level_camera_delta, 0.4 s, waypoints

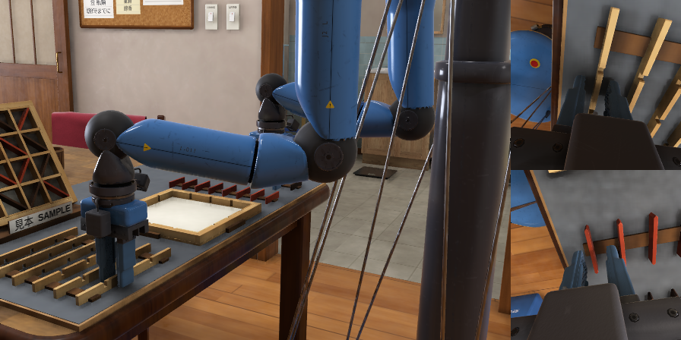R 40 346 1335, 0 100 0, -88 0 48, 26. L -214 373 846, 0 100 0, -88 0 47, 26. Base. Camera 1120, 0 23 97, 100 -1 0

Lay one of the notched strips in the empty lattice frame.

R500500500 L501500500500500500474 B500500500
